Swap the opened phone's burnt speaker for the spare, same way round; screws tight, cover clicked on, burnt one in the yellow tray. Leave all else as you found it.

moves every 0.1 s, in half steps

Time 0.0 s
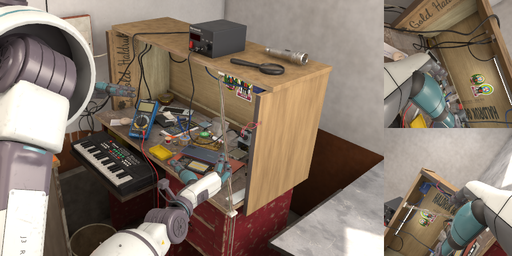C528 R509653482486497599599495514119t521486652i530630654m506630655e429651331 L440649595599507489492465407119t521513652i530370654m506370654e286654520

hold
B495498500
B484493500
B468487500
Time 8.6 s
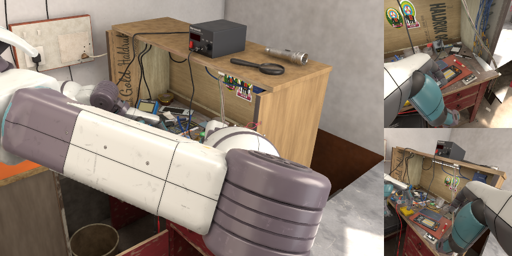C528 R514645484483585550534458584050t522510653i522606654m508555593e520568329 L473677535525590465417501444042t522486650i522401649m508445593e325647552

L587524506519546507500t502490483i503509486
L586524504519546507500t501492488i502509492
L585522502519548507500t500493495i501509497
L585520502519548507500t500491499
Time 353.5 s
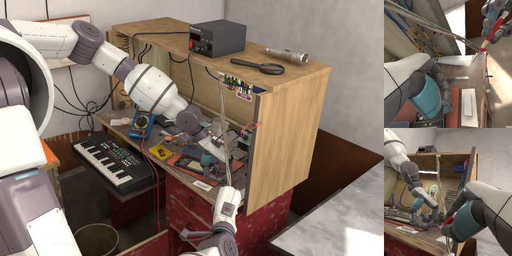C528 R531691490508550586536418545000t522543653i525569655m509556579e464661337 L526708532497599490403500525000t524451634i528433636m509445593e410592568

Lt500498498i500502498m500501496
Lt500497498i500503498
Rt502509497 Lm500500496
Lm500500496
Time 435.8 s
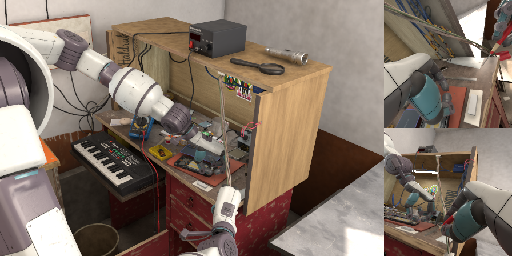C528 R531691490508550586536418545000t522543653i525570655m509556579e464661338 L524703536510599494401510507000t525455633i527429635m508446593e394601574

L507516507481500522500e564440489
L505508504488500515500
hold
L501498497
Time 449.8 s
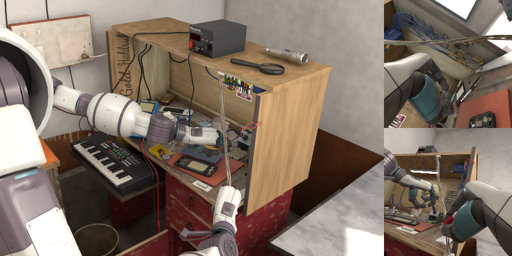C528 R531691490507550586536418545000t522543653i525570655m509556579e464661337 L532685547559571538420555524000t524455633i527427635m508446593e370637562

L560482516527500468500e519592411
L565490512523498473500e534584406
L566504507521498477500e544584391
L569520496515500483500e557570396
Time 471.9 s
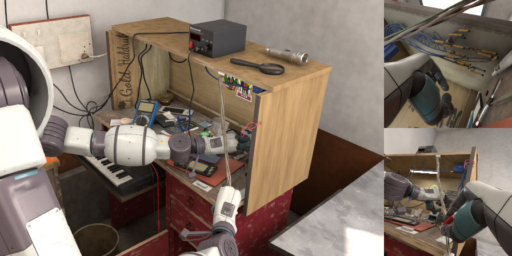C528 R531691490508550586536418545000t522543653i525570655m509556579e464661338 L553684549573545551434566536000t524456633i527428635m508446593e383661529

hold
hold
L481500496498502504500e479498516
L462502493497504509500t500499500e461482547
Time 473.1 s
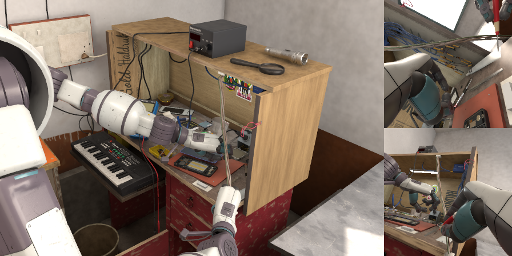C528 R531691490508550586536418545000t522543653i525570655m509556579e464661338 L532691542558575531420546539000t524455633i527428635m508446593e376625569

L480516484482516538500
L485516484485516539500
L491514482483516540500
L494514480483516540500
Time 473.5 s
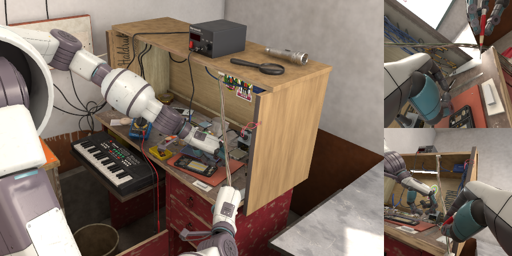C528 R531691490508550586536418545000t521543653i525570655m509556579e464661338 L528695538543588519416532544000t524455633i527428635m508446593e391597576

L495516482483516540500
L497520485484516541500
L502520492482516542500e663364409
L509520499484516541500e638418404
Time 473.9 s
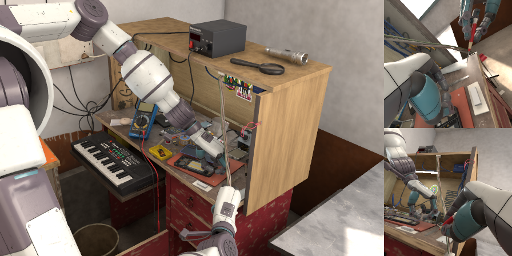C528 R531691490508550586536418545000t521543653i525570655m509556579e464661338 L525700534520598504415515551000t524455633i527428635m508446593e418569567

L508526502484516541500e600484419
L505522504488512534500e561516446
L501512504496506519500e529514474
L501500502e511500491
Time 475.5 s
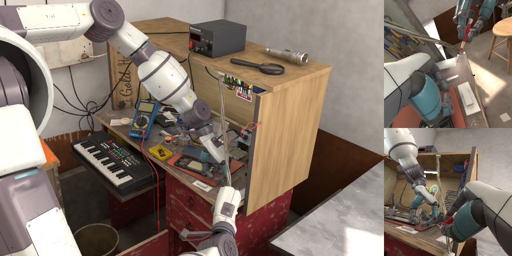C528 R531691490508550586536418545000t521543653i525570655m509556579e464661337 L524706530495600493419499558000t524455633i527428635m508446593e430570557

hold
L500500500
hold
hold
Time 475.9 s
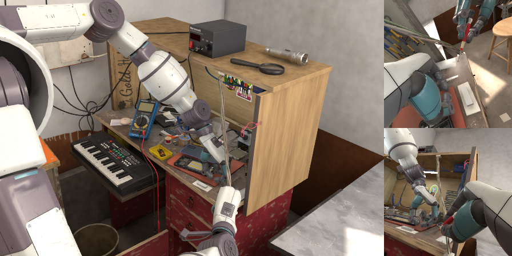C528 R531691490508550586536418545000t522543653i525570655m509556579e464661337 L524706530495600493419500558000t524455633i527428635m508446593e429570557

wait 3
L498502501
L498506501e493512504
L498508501e492516505
L500508500e493514504
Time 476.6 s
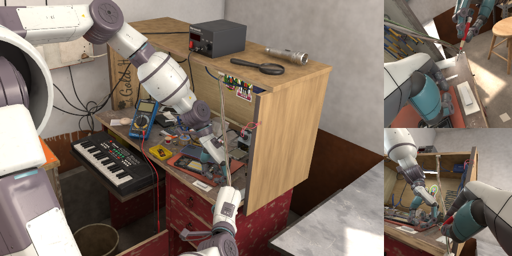C528 R531691490508550586536418545000t522543653i525570655m509556579e464661338 L524707530495600493419499558000t524455633i527428635m508446593e429572558

Le494510506
L500504500
hold
L500502500e493510504
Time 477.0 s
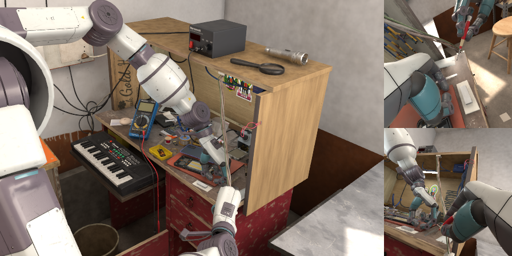C528 R531691490508550586536418545000t522543653i525570655m509556579e464661337 L524707531495600493419500558000t524455633i527428635m508446593e428573558

L500504500e492514505
L497506499e493514504
L500502500e495510503
L500504500e495510503
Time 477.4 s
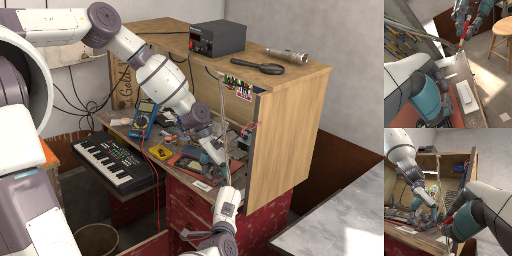C528 R531691490508550586536418545000t522543653i525570655m509556579e464661338 L524708530495600493419500558000t524455633i527428635m508446593e426575559

Le495512503
L500500500t500500501
Li500500501
hold
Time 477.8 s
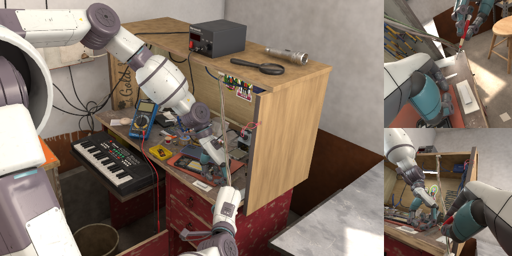C528 R531691490508550586536418545000t522543653i525570655m509556579e464661338 L524708530495600494419499558000t524455633i527428635m508446593e426576560

hold
hold
hold
hold
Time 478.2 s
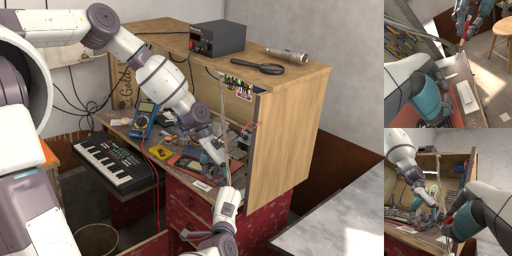C528 R531691490508550586536418545000t522543653i525570655m509556579e464661338 L524708530495600493418500558000t524455634i527428636m508446593e425576560

hold
Li500501500
hold
hold
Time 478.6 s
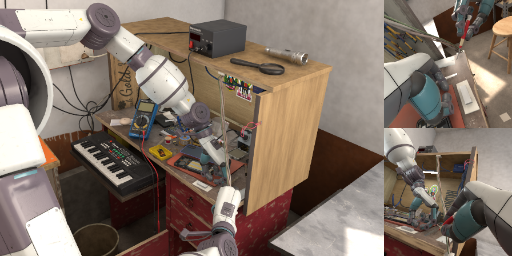C528 R531691490508550586536418545000t522543653i525570655m509556579e464661338 L524708530495600493418500558000t524455634i527428636m508446593e425576560

Lt501500500
hold
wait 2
Lt500496500i501504500
Lt500495500i501505500
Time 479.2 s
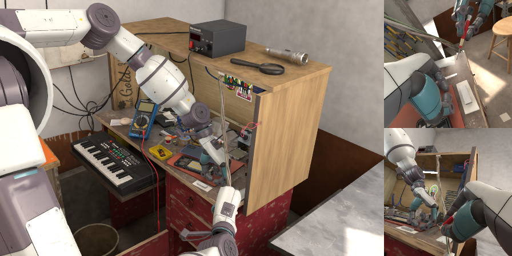C528 R531691490508550586536418545000t522543653i525570655m509556579e464661338 L524708530495600493419500558000t525454634i527429636m508446593e425576560

Li500505500
Lt499500500i500501500
Lt500498499i500503499m500500499
Lt500497498m500500496
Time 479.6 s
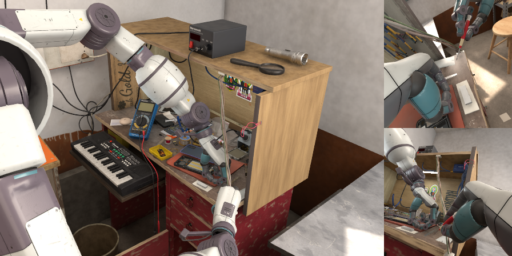C528 R531691490508550586536418545000t522543653i525570655m509556579e464661338 L524708530495600493419500558000t524451633i528433636m508446592e425576560

hold
Lm500500496
Lm500500496
Lm500500496
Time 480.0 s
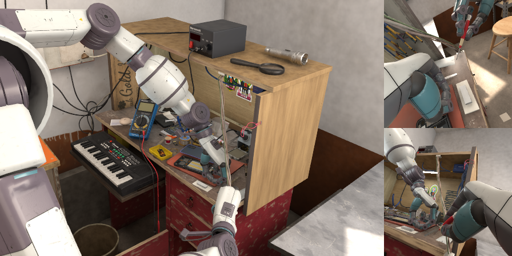C528 R531691490508550586536418545000t522543653i525570655m509556579e464661338 L524708530495600493419500558000t524450633i528434635m508446587e425576560

Lm500500497
Lm500499497
hold
L500500500
L500498500
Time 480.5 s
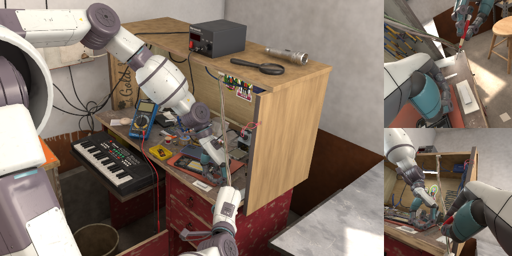C528 R531691490508550586536418545000t522543653i525570655m509556579e464661338 L524708530495600493419500558000t524450633i528434635m509445583e425576560

L500496500
L500494500
L500492500e496500505
L500492500
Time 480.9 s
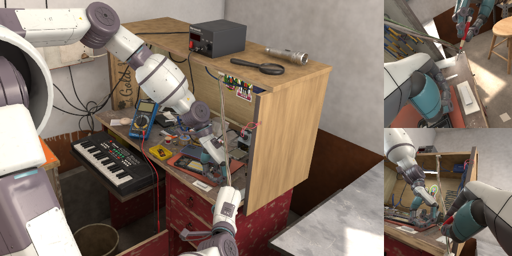C528 R531691490508550586536418545000t522543653i525570655m509556579e464661338 L524706530495600493418500558000t524450633i528434635m509445583e425576560

L501492502500504500500
L503490501500508500500
L507494503502516499500e496520501
R500500500 L510498505502526499500
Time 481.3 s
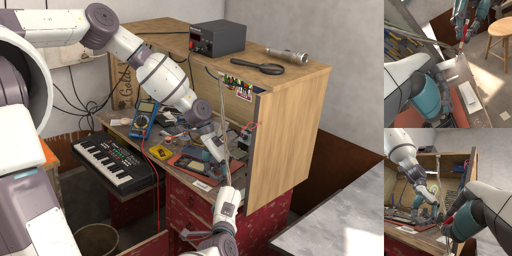C528 R531691490508550586536418545000t522543653i525570655m509556579e464661338 L525705531495600495423500564000t524450633i528434635m509445583e424576561

L510502508502532499500e502542492
L512498507503534498500e504540488
L508500505502526499500e503534491
hold
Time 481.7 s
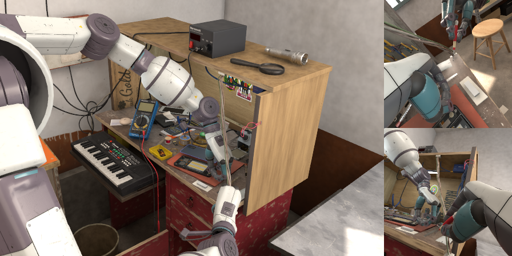C528 R531691490508550586536418545000t522543653i525570655m509556579e464661338 L527705532495600497438500578000t524450633i528434635m509445583e425584559

L500502500500502500500
hold
hold
L498502497502508499500
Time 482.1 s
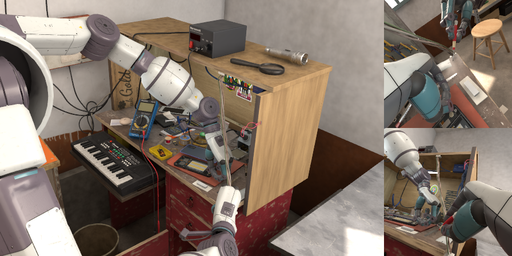C528 R531691490508550586536418545000t522543653i525570655m509556579e464661338 L526705532495600497438499579000t524450633i528434635m509445583e425585559

L495502492502522496500e494520499
L490500488504532495500e493526497
Rt503509498 L487504487504534495500e498520494
L491500489502534496500
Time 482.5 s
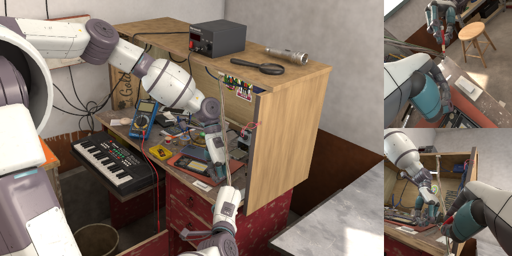C528 R531691490508550586536418545000t522543653i525570655m509556579e464661338 L525705530499600500457499590000t524450633i528434635m509445583e424588558

L495502492500534500500
L501502497501534502500
L504500499501534502500
L504500499499534503500
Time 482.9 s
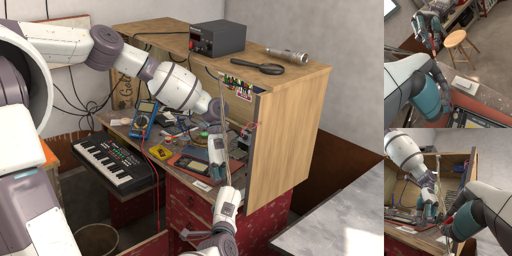C528 R531691490508550586536418545000t523543653i525570655m509556579e464661338 L524705530499600501477499597000t524450633i528434635m509445583e429592553

L504500502499534503500
L504502502499536503500
L506502501502536503500
L504502499502530503500
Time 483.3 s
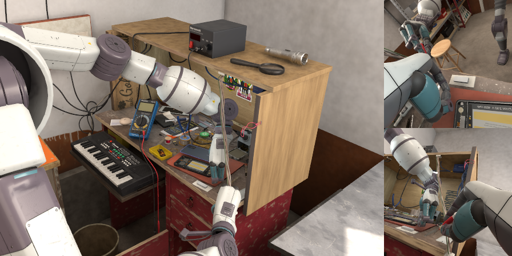C528 R531691490508550586536418545000t523543653i525570655m509556579e464661338 L525705530498600500505500600000t524450633i528434635m509445583e436596544

L503504501502522503500
L501506502501514502500
hold
L501504502
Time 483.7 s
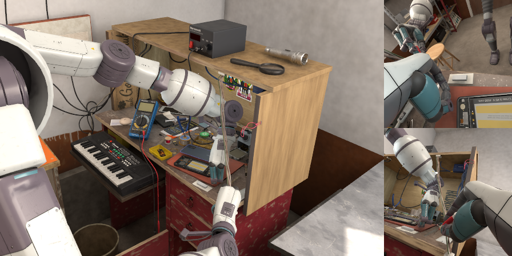C528 R531691490508550586536418545000t523543653i525570655m509556579e464661338 L526706530498600501513500599000t524450633i528434635m509445583e440599537

hold
hold
hold
hold
Rt501509497
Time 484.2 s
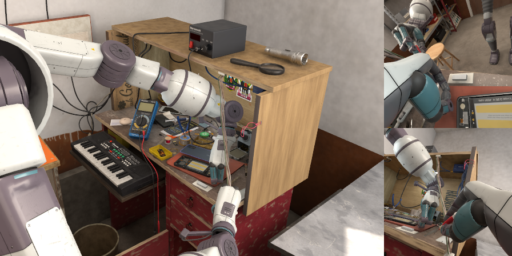C528 R531691490508550586536418545000t523543653i525570655m509556579e464661338 L526707530497600501513499599000t524450633i528434635m509445583e440600537

L500502500
hold
L499504498
hold
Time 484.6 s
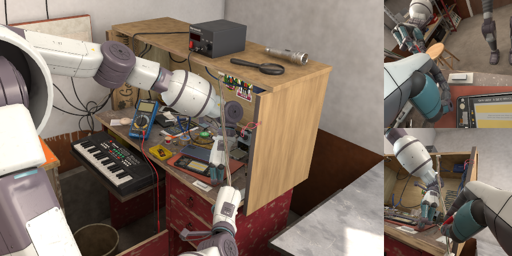C528 R531691490508550586536418545000t523543653i525570655m509556579e464661338 L526707530497600501513499599000t524450633i528434635m509445583e440600536

L500502500
L501502502
L500504500
hold
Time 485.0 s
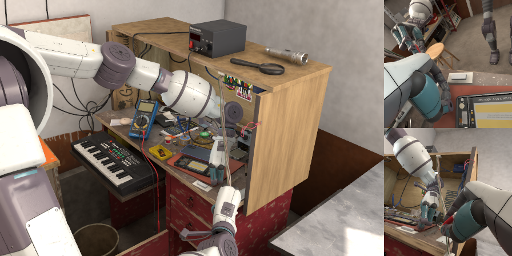C528 R531691490508550586536418545000t523543653i525570655m509556579e464661338 L526707530497600501513499599000t524450633i528434635m509445583e440600536

L500502500
hold
L500504500
L500500500
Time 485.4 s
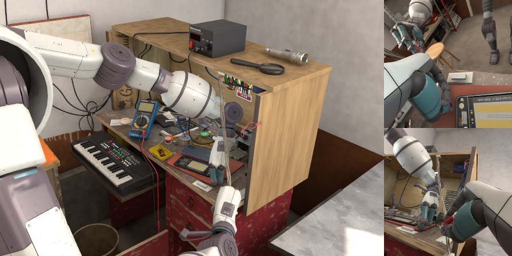C528 R531691490508550586536418545000t523543653i525570655m509556579e464661338 L526708530497600501513499599000t524450633i528435635m509445583e441601535

hold
hold
hold
hold
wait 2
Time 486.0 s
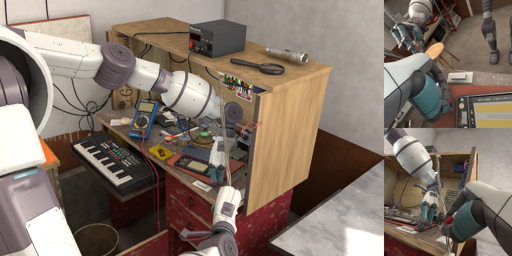C528 R531691490508550586536418545000t523543653i525570655m509556579e464661338 L526708530497600501513499599000t524450633i528435635m509445583e440601536

Lt500499500i500501500
Lt500501500i500499500
hold
Lt500502500i500498500
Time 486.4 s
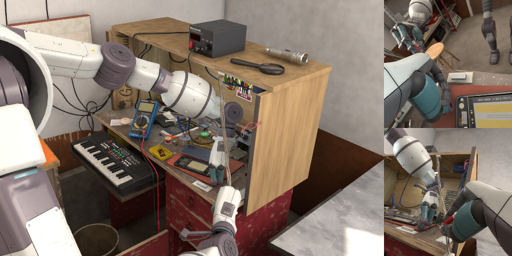C528 R531691490508550586536418545000t523543653i525570655m509556579e464661338 L526708530497600501513499599000t524451633i528434635m509445583e440601536

Lt500502500i500498500
Lt500504500i499495500
Lt500503500
hold
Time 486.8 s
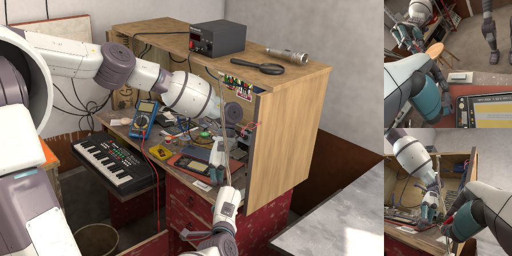C528 R531691490508550586536418545000t523543653i525570655m509556579e464661338 L526708530497600501513499599000t524455633i527429635m509445583e440601536

Li500498500m500500502
Li500499500
hold
hold
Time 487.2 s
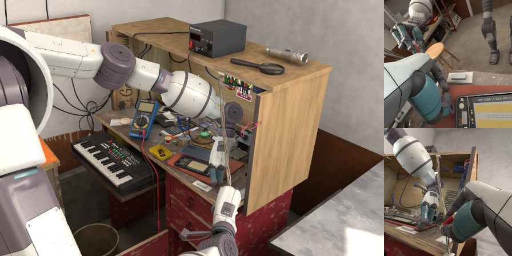C528 R531691490508550586536418545000t523543653i525570655m509556579e464661338 L526708530497600501513499599000t524455633i527428635m509445585e440601536

Rt500509498
hold
hold
hold
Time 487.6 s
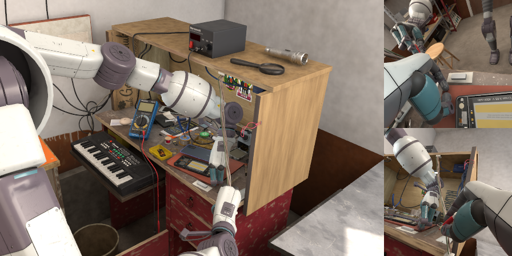C528 R531691490508550586536418545000t522543653i525570655m509556579e464661338 L526708530497600501513499599000t524455633i527428635m509445585e440601536

L500498500
L500496500
L500496500m500501503
L500496500m500501505
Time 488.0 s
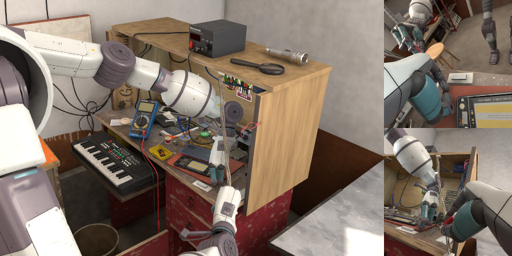C528 R531691490508550586536418545000t522543653i525570655m509556579e464661338 L526707530497600501513499599000t524455633i527428635m509446586e440600536

L500494500t500501500m500502505
L500490500500498500500m500501504
L497490499500490500500m500500503
L496492498500478500500m500499502
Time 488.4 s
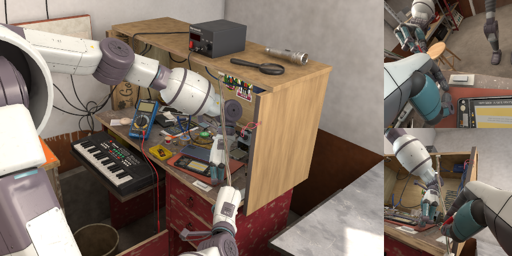C528 R531691490508550586536418545000t522543653i525570655m509556579e464661338 L525705530497600501509499600000t524456633i527428635m509447592e439598539

L494494499499464498500
L494496499499452496500m500499501
L493498500499446496500
L494498499498446497500
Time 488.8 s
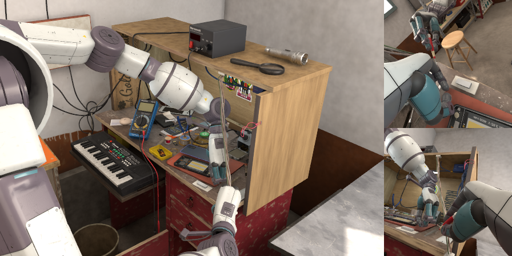C528 R531691490507550586536418545000t522543653i525570655m509556579e464661338 L524705530498600501475498597000t524456633i527428635m509446593e430592552

L496498501496446498500
L498500504496444498500
L501498509496444501500
L501500509496446501500
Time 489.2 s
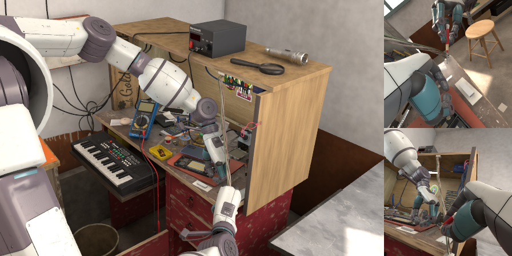C528 R531691490508550586536418545000t522543653i525570655m509556579e464661338 L524705531497600498441500580000t524456633i527428635m509446593e422587561

L502500511496446501500
L502498511496446501500
L500498512495446503500
L502500511495446503500
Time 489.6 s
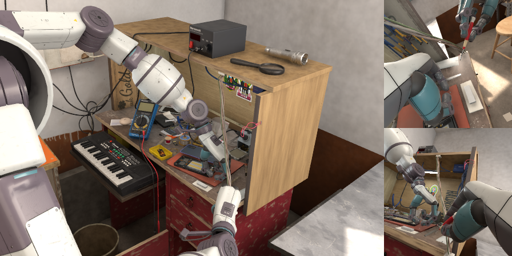C528 R531691490508550586536418545000t522543653i525570655m509556579e464661338 L524704533497600494415500552000t524456633i527428635m509446593e419580564

L504500509497446502500
L501500509497448502500
L500498507498466501500
hold
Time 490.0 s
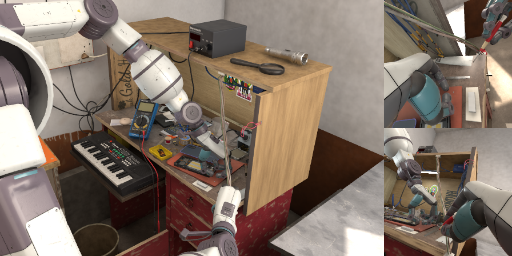C528 R531691490508550586536418545000t522543653i525570655m509556579e464661338 L525704534497600491403500525000t524456633i527428635m509446593e424569562

hold
hold
hold
hold
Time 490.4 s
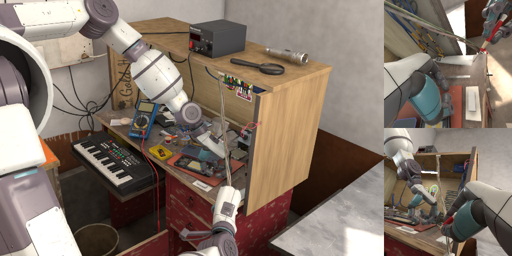C528 R531691490508550586536418545000t522543653i525570655m509556579e464661338 L525704534497600491403500525000t524456633i527428635m509446593e424568562

L501500497
Rt502509497i501492497
hold
hold
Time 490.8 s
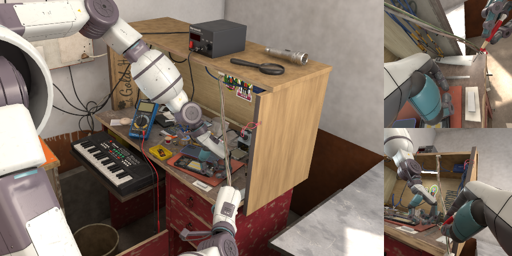C528 R531691490508550586536418545000t522543653i525570655m509556579e464661338 L525704534497600491403500525000t524456633i527428635m509446593e424568561

hold
L496476512507498488500
L491456527516496477500
L488446541525496465500
